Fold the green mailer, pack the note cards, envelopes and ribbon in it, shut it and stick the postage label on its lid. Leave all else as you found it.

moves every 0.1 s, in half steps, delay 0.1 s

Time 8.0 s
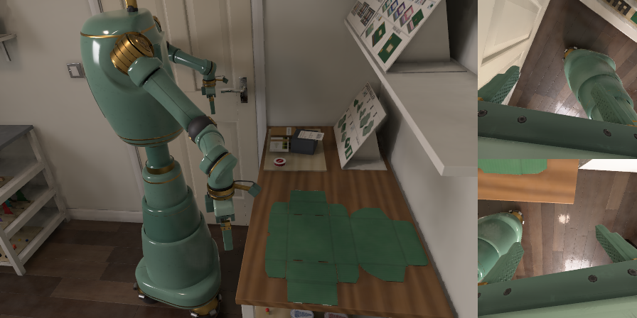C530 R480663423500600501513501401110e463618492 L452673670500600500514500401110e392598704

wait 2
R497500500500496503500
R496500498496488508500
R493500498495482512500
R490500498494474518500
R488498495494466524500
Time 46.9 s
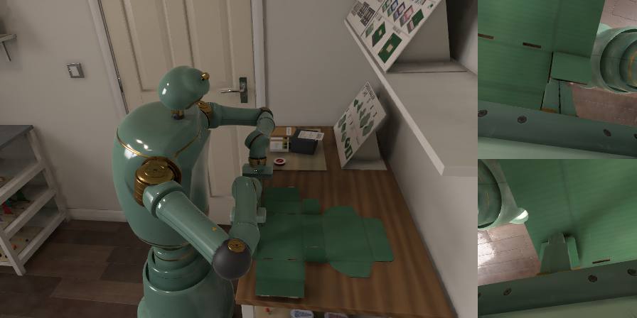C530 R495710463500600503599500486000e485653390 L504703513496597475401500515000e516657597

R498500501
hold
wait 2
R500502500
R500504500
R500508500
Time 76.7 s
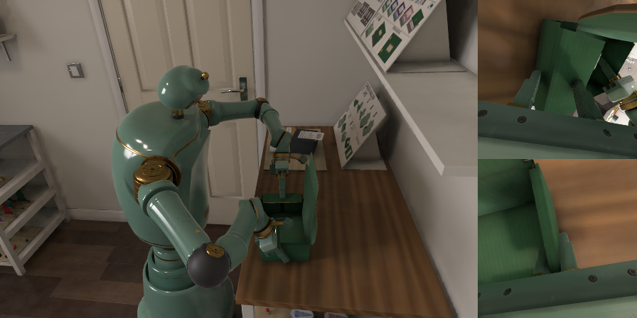C530 R524712443548588496492500400009e474645378 L527696501497578438495438422050e512649606

L500508479519500495500
L502510490528500490496
L505508496532498486500
L504508499534498484497
L506510500534498484500
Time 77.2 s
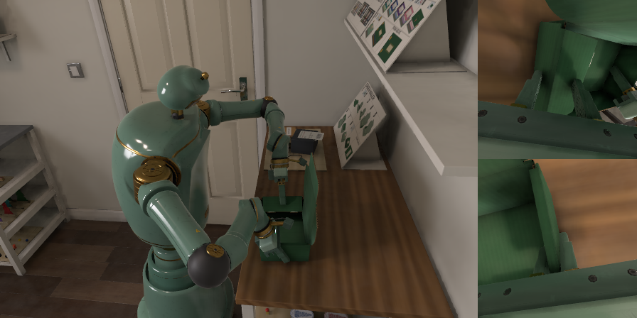C530 R524712443548588496492500400009e474645379 L527698497504590457492457410043e520644594

L507514499533496483500
L507516499531494481500
L507516502530494480494
L510518502528494477500
L511522501525494474490
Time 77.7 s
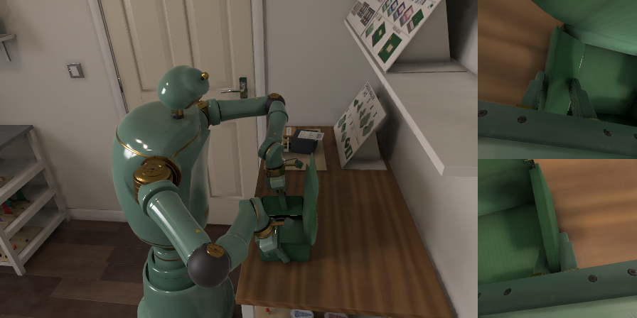C530 R524712443547588496492500400009e474645379 L529702497522596485491487401037e526634577

L512524505517496470500
R503508500 L514524507508496469490
L513522512502498472489
L513524510498500479490
L509522508498500488482
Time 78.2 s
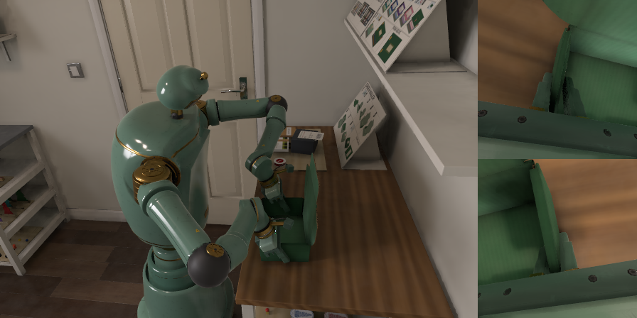C530 R524712443547588496491500400009e474645379 L532707499547588497493500400014e527632565

L507516505
L505516503502498499500
hold
hold
hold
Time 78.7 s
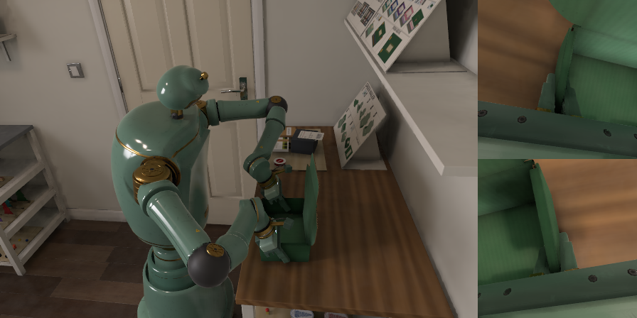C530 R524712442547588496491500400009e474645379 L532707500550587496493500400008e527633565

L504518502
L504522502
hold
hold
L505532503500498500508
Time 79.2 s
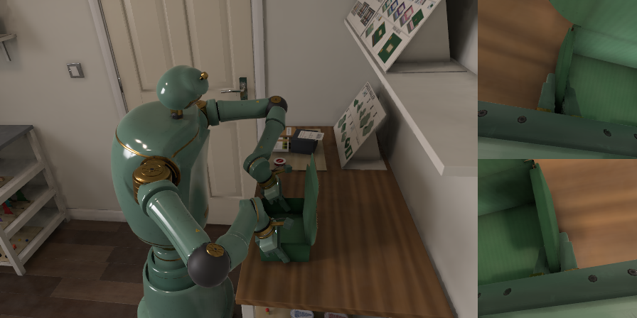C530 R524712442547588496491500400009e474645379 L532707500550587496493500400008e527633565

L505540503
L503538503501498502508
L501536502
L501536502
L504534502
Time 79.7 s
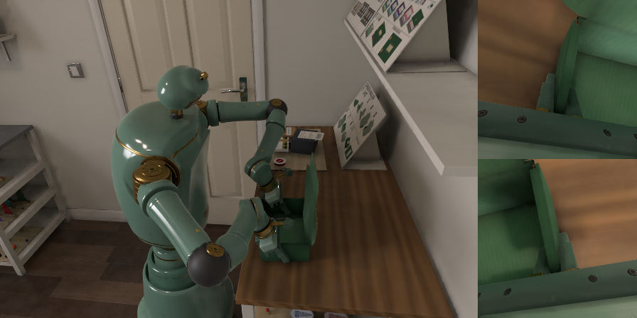C530 R524712443547588496491500400009e474645379 L532711500549587496493500400010e527636565

L504534502
hold
hold
hold
hold
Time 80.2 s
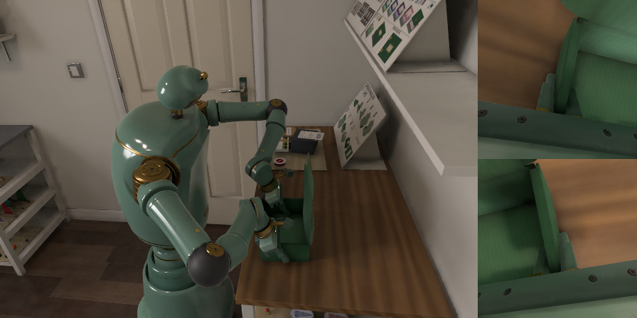C530 R524712443547588496491500400009e474645379 L532712500547588497493500400009e527636565

hold
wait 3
R503502500 L506524500499498493490
R504496505 L505516503
R507488515 L508502506
R510480531500500494500 L510490515499500493500
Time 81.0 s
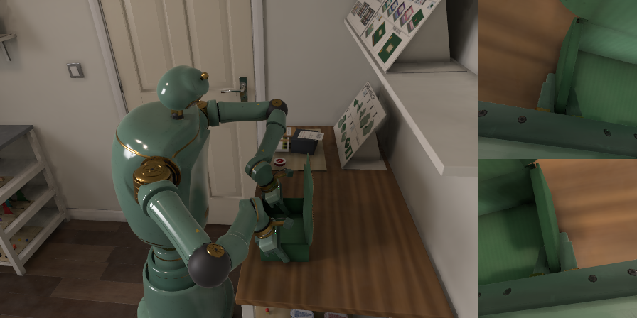C530 R524712443547588496492500400009e474645379 L532712500547588497493500400009e527636565

R511482553502504496500 L513484531502502496500
R511490569e561498551 L516484544503502500500
R513496578503504500500 L521492556501504502500
R514498582503504500500 L524498563501504502500
R514500582501504502500 L525500567501504502500
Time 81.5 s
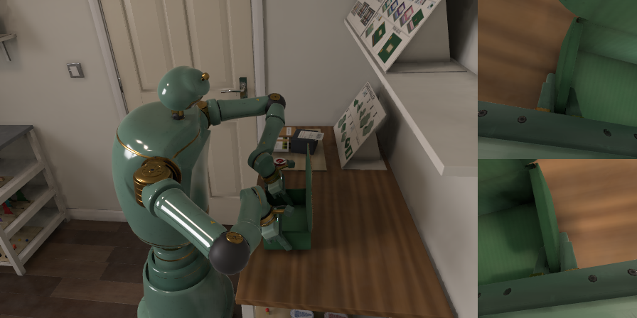C530 R527709455550586494488499401009e487645389 L537709511550586495490500400009e526634579

R513504575 L523502567501502502500
R511510559501502502500 L519508557500502503500
R505516540 L515514542
R502516521501500502500 L508516525500500503500e488502520
R499514508 L505514512503498503521e498500504
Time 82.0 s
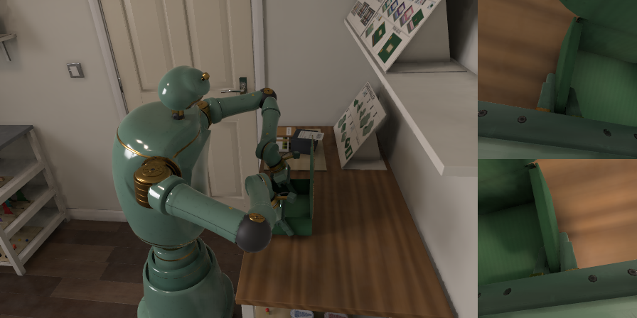C530 R531710471549587492484500401009e498647405 L543710528549587492486499401009e518636599

L502510506e502502499
R497508503500498500500
hold
hold
L501508504499500498500
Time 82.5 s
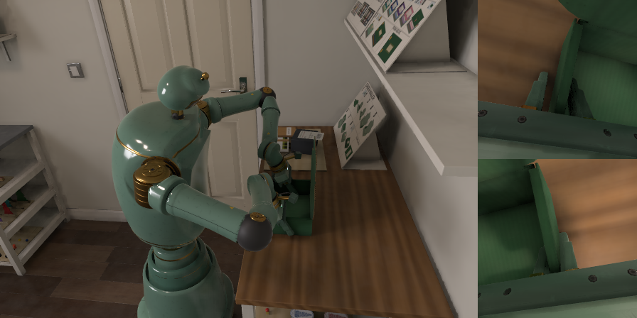C530 R531712472546588493484500401009e499648406 L543711529547588494486500401030e518635599

L500506503
L493492504
L481470505
L467438507
L455420509500502500512
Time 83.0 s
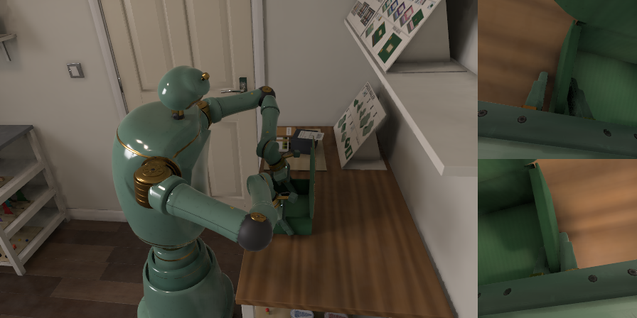C530 R531711473547588493485500401009e499648406 L542708530548588493486500401030e518633600

L459420519503504503500
L467428533504510507533
L484446558506520516500
L497464581508530522532
L506476594507536523500
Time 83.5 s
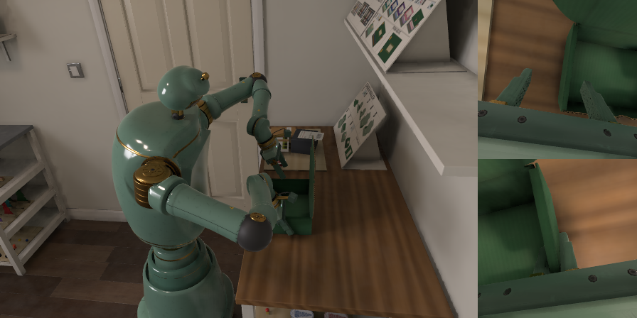C530 R531711473547588493485500401009e499648406 L533689538542590491478501403075e508622613

L510480599508538522506
L508488606509542516500
L506494613507548512500
R499506498 L506498615506550508500
L506500615507550505500
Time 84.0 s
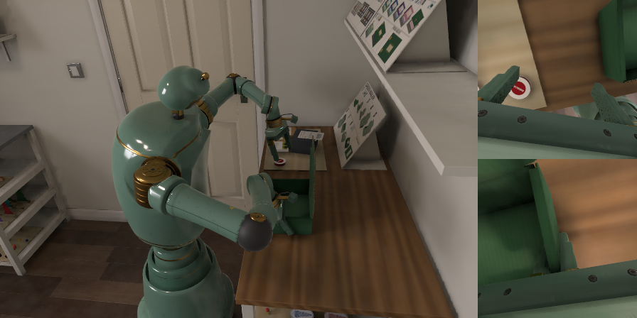C530 R531711473547588493485500401009e499648406 L535684566522596486442501418109e482629634

L505502618505550503500
L505502618505552503500
L505500621505552503500
L507500620505550503500
L505500618507550502500
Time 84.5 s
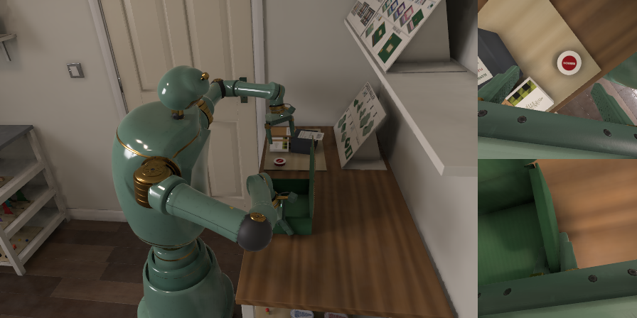C530 R531711473547588493485500401009e499648406 L536685598511598482411502455109e465635640

L504502620508552504500
L505500618507550502500
L507500611505548503500
L504500588505538503500
L502500558504526502500
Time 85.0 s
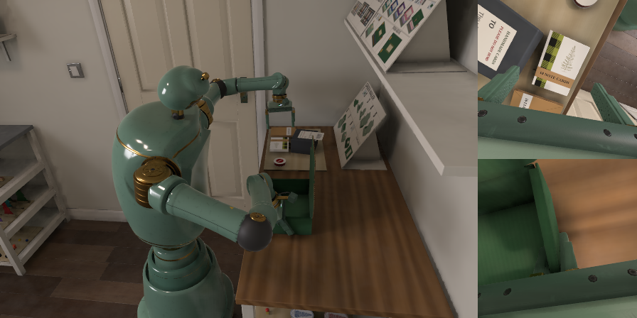C530 R531711473547588493485500401009e499648406 L537685630500599484400501501109e465635639

L500500531
L501500510502504499500
hold
hold
hold
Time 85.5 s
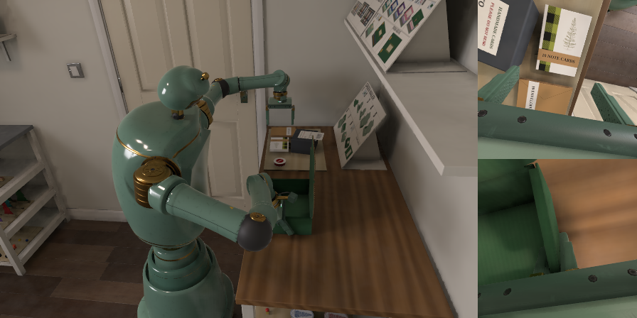C530 R531711473547588493485500401009e499648406 L537685638498599486401500513109e467634639

hold
L498498501
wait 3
L498518494
L495538488
L493558482500498500500
L493572480
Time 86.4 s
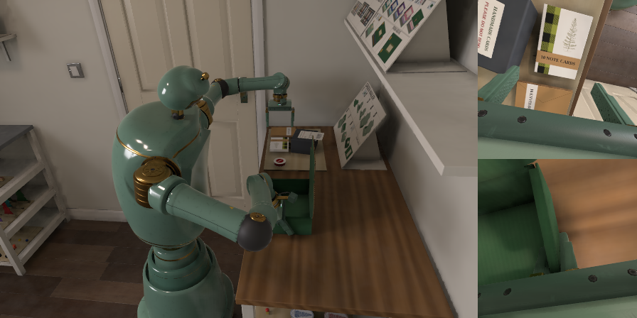C530 R531711473547588493485500401009e499648406 L537689637498599486401500513109e466635639

L494570484
L497556490
L498540494
L499526498
L498512501
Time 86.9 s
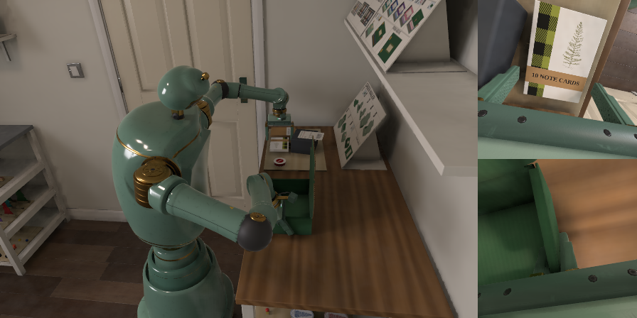C530 R531711473547588493485500401009e499648406 L536706634498599486401500512109e467636639

hold
hold
L500498500500500500468
hold
hold
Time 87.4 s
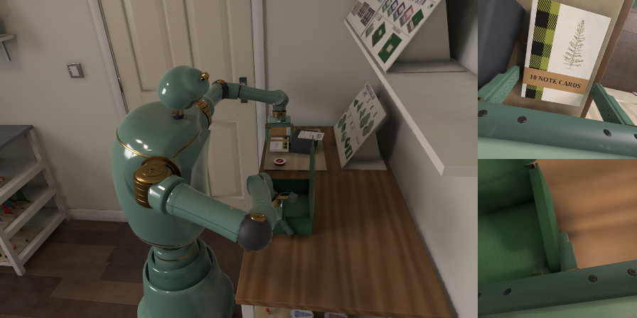C530 R531711473547588493485500401009e499648406 L536707634498599486401500512094e467636639

hold
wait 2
L500496500
L500484500
L500466500
L499438498
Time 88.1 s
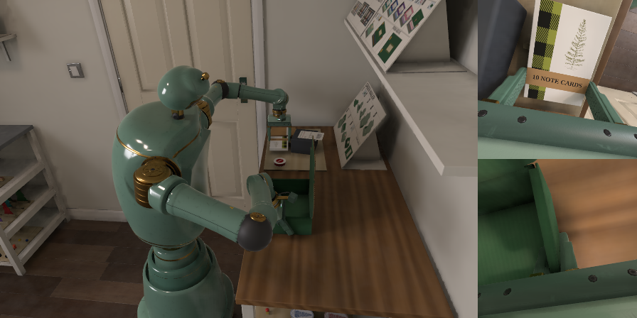C530 R531711473547588493485500401009e499648406 L536705634498599486401500512087e466636639

L500416500
L500420500
L500438500500500500500
L500466500
L500488500
